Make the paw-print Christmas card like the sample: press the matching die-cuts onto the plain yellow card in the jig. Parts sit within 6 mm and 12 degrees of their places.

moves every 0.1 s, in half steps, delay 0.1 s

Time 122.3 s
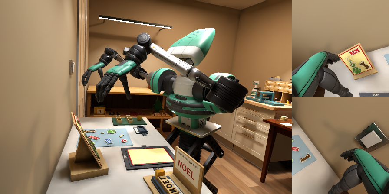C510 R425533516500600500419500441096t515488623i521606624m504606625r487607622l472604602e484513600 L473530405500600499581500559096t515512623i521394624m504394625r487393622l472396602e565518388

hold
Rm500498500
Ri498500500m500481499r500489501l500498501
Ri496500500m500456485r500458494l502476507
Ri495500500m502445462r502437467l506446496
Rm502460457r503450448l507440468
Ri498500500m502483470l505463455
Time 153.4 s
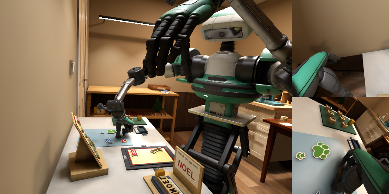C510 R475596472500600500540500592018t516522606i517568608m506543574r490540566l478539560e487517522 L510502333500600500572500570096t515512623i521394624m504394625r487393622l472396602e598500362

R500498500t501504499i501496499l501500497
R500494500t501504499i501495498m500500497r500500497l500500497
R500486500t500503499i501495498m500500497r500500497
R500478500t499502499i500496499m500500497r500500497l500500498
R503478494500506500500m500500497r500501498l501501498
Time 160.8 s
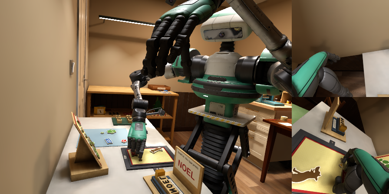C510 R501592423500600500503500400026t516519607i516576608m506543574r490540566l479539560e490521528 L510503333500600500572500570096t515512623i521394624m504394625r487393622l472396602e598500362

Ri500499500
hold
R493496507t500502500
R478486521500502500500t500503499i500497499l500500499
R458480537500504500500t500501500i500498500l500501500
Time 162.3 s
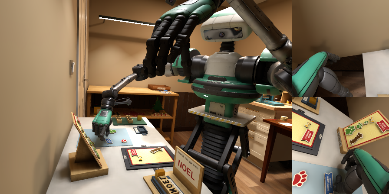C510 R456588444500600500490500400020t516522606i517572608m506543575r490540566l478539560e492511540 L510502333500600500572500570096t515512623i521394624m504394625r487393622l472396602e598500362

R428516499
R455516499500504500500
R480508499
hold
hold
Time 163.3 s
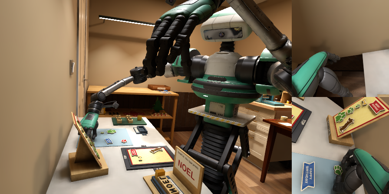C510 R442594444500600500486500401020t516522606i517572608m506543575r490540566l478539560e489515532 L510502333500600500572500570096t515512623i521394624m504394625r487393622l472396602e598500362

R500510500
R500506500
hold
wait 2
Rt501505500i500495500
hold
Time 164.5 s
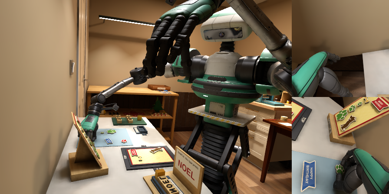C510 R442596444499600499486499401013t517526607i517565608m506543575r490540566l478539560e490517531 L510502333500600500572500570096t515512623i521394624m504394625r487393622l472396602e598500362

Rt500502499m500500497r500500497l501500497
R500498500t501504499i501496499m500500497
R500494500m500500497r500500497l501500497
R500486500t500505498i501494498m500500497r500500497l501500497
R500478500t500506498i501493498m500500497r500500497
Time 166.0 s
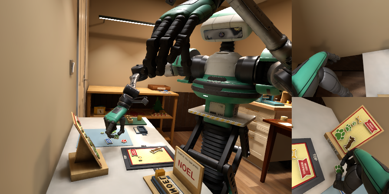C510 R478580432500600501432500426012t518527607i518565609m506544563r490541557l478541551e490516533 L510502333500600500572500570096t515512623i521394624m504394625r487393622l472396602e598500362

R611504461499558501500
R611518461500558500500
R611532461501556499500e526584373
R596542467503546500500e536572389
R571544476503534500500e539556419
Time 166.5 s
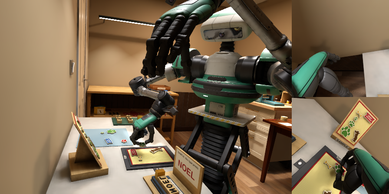C510 R508585422500600499405500470013t518527607i518565609m506545563r490542556l478542551e494536505 L510502333500600500572500570096t515512623i521394624m504394625r487393622l472396602e598500362

R540532487501520501500
R516514496500508500500
R501502501
hold
hold
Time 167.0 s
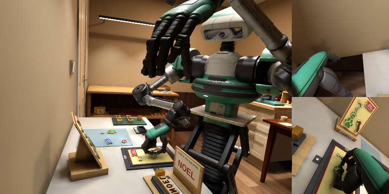C510 R515590420500600500402500483013t518527607i518565609m506545563r490542556l478542551e498541499 L510502333500600500572500570096t515512623i521394624m504394625r487393622l472396602e598500362

R500506500
R496512501
R496516501501502499500
R499516501
R500512500499500499500
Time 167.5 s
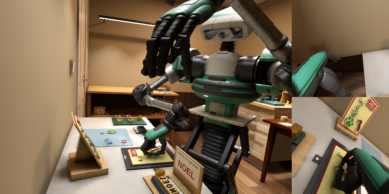C510 R514593420500600501401500483013t518527607i518565609m506545563r490542556l478542551e498542500 L510502333500600500572500570096t515512623i521394624m504394625r487393622l472396602e598500362

R500510500
hold
hold
hold
Rt499504498i501495498r500501500
Rt500501500i500499500r500501500
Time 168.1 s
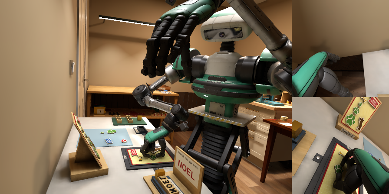C510 R514594420500600500401500483013t518527607i518565608m506545563r490542556l478542551e499542500 L510502333500600500572500570096t515512623i521394624m504394625r487393622l472396602e598500362

Rt500499500i500501500r500499500
Rt500498500i500502500r500499500
R500500500t500497500i500503500
Rt500497500i500503500
R500498500t499495500i499506500m500499503r500499502l500499502
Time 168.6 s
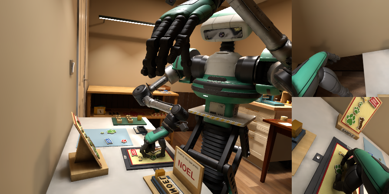C510 R514594420501600500401501483017t518524607i518568608m506545563r490542556l478542551e499542500 L510502333500600500572500570096t515512623i521394624m504394625r487393622l472396602e598500362

Rt499497500m500499506r500499503l500499503
Ri499503500m500500506r500499507l501498506
Rm500500506l500500504
R500498500m500499505r500500504l500500502
R500492500m500499504r500500502l500500502
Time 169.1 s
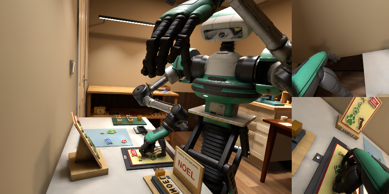C510 R514594420501600500401501483022t517521607i517572608m506544571r490540563l478540556e499542500 L510502333500600500572500570096t515512623i521394624m504394625r487393622l472396602e598500362

R508486500t500501499r500500502
R527488502r500500502
R537496504m500500501l501500501
R528502504
R514506500l500500501
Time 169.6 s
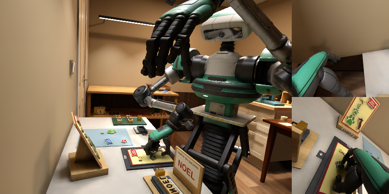C510 R520592421500600500401500483021t517522606i517572608m506543574r490540566l479540558e500543498 L510502333500600500572500570096t515512623i521394624m504394625r487393622l472396602e598500362

R506512500l500499501
R501516501
hold
R501506501
R501494501
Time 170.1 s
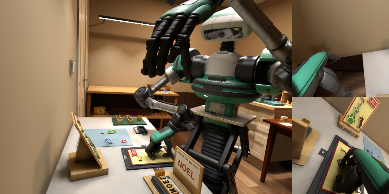C510 R520594421500600500401500483020t517522606i517572606m506543574r490540566l479539559e501544498 L510502334500600500572500570096t515512623i521394624m504394625r487393622l472396602e598500362

R501486501e493492496
hold
hold
hold
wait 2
R483490517500506500500t499495500i499504499
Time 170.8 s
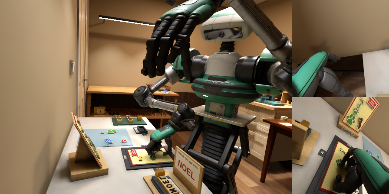C510 R520592421501600500401501483021t517522606i517572608m506543574r490540566l479539559e500543498 L510502333500600500572500570096t515512623i521394624m504394625r487393622l472396602e598500362

R462482539500512500500t499491503i499508502
R442480564500518500500t499492503
R429482579500524500500e477466580
R421488586501526501500e478458584
R418494586501526501500
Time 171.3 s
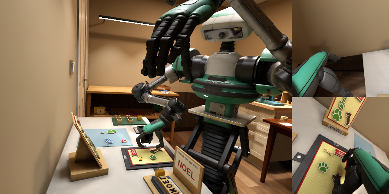C510 R507588435501600500400501498033t516513609i515580610m506543574r490540566l479539559e495536515 L510502333500600500572500570096t515512623i521394624m504394625r487393622l472396602e598500362

R418498586500526500500
R420498587500526500500
R420498587501526501500
R421498586501526501500
R421500586500526500500
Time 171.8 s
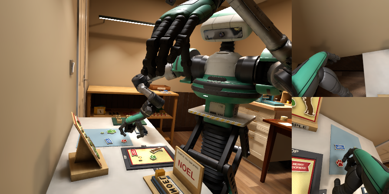C510 R485588458500600500403500522033t516513609i515580610m506543574r490540566l479539559e494522537 L510502333500600500572500570096t515512623i521394624m504394625r487393622l472396602e598500362

R420502587500526500500
R418506586500528500500
R421512583501526501500
R437514568501520501500
R455512548500514500500
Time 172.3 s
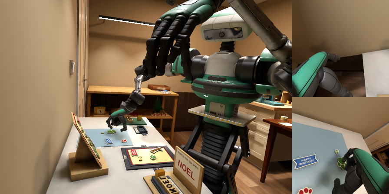C510 R463590480500600500411500545033t516513609i515580610m506543574r490540566l479539559e497510549 L510502333500600500572500570096t515512623i521394624m504394625r487393622l472396602e598500362

R475506526500508500500
hold
hold
hold
hold
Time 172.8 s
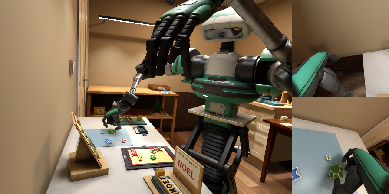C510 R459591485500600500413500549033t516513609i515580610m506543574r490540566l479539559e497509549 L510502333500600500572500570096t515512623i521394624m504394625r487393622l472396602e598500362

hold
R501500499
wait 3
R503508500
R504516502500502500500
R501518501
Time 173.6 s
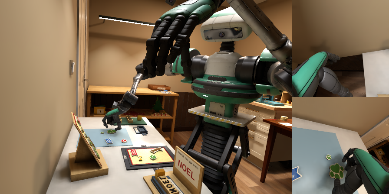C510 R459592485500600500413500550033t516513609i515580610m506543574r490540566l479539559e497510549 L510502333500600500572500570096t515512623i521394624m504394625r487393622l472396602e598500362

R500516500
R500512500
R501506501
R500502500
R500500500
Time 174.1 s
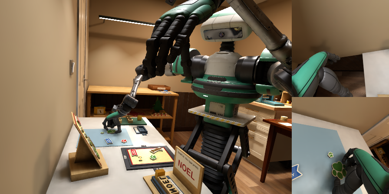C510 R459596485500600500413500550033t516513609i516580610m506543574r490540566l479539559e497511548 L510502333500600500572500570096t515512623i521394624m504394625r487393622l472396602e598500362

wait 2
R500502500t501506498i501495498
hold
R500502500
R500502500t499499500i499501500
Rt499501500i500499500m500500499r500500499l500500499
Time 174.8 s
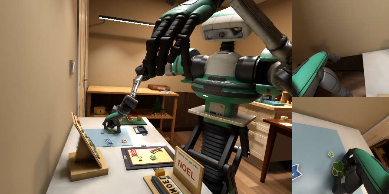C510 R459596485500600500413500550028t516517607i516577608m506543574r490540566l479539559e497511548 L510502333500600500572500570096t515512623i521394624m504394625r487393622l472396602e598500362

Rt500504500i501496499m500500497r500500497l501500497
R500496500t501505500i501495499
R500490500t501506499i501492498m500500497r500500497l501501497
R500482500t501506498i501494498m500500497r500500497
R503478497500498500500t500505498i500495499m500500497r500500497l500500498
R507480487500488500500t500506498m500500497r500500497l500500498
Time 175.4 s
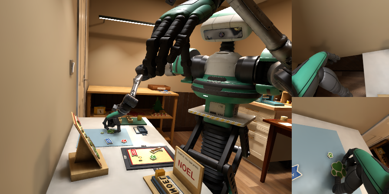C510 R459594485500600500413500550026t517518608i516575608m506544570r490540561l479540555e497510549 L510502333500600500572500570096t515512623i521394624m504394625r487393622l472396602e598500362

R515484475500474500500i501494498m500500497l500501498
R524484458500456500500t500507498i501493498m500500497r500501498l500501498
R530484447500444500500
R535486444500440500500m500500497r500501498l500501498
R538490444500438500500
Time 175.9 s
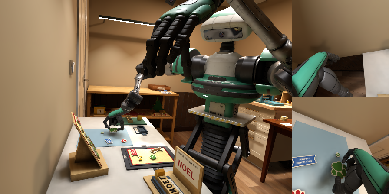C510 R465589475500600500401500517026t516518607i516575608m506544565r490541558l479541552e498508550 L510502333500600500572500570096t515512623i521394624m504394625r487393622l472396602e598500362

R538494444500438500500
R537496446499440499500m500501499r499501499
R538496447499440499500
R540496449497438500500
R542498449497438500500
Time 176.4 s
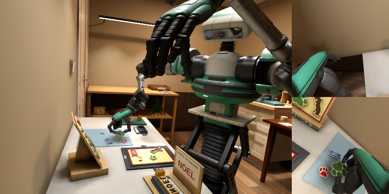C510 R475588461500600501408500460027t516518607i516575608m506544563r490542556l478541551e498508551 L510502333500600500572500570096t515512623i521394624m504394625r487393622l472396602e598500362

R542500452499440499500e494498494
R544500453499440499500
R544498453500438500500
R548500455500438500500
R546500456499438499500
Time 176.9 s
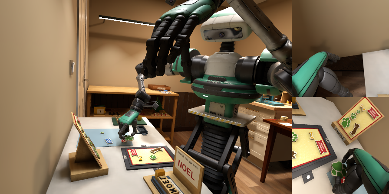C510 R486588449500600500440500420027t516518607i516575608m506545563r490542556l478541551e497509549 L510502333500600500572500570096t515512623i521394624m504394625r487393622l472396602e598500362

R549500456499438499500
R548498457500440500500
R551500460500440500500
R552500462499438499500
R555502462500438500500
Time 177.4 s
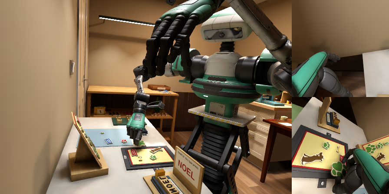C510 R501588436500600500499500400027t516518607i516575608m506545563r490542556l478541551e493515540 L510502333500600500572500570096t515512623i521394624m504394625r487393622l472396602e598500362

R555502462500438500500
R556504463501438499500
R558504465500438500500
R559506466499438499500
R556508469499440499500e491524432
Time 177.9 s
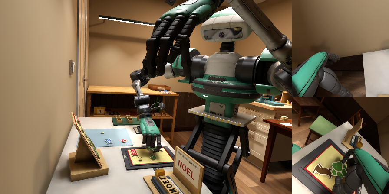C510 R516589427500600500554500416027t516518607i516575608m506545563r490542556l478541551e490523525 L510502333500600500572500570096t515512623i521394624m504394625r487393622l472396602e598500362

R547506474500450500500
R534504484500464500500
R520502492500482500500
R506500497500494500500
hold
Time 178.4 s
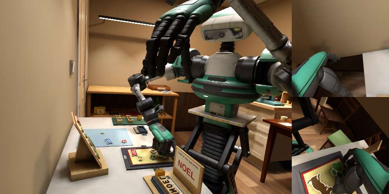C510 R526590422500600500579500438027t516518607i516575608m506545563r490542556l478541551e489526515 L510502333500600500572500570096t515512623i521394624m504394625r487393622l472396602e598500362

hold
hold
hold
R500506500500498500500
R501512501
R501514501499498501500
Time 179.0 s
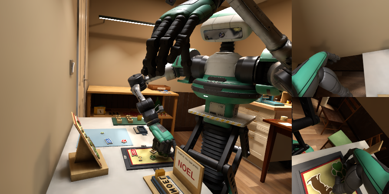C510 R526591422500600500579500439027t516518607i516575608m506545563r490542556l478541551e489527515 L510502333500600500572500570096t515512623i521394624m504394625r487393622l472396602e598500362

R501514501
R501514501
R501510501
R500504500
hold
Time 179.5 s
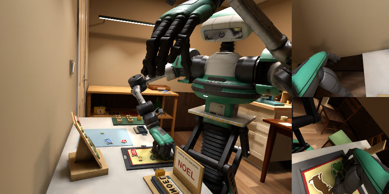C510 R526594422500600499579500439027t516518607i516575608m506545563r490542556l478541551e490528514 L510502333500600500572500570096t515512623i521394624m504394625r487393622l472396602e598500362

hold
Rt500504499i500496499
Rt499500500i500499500
Rt499499500i500501500
Rt499498500i500502500
Rt500497501i500503500
Rt500496503i499503502
Ri499503503
Rm500499503r500499502l500499501
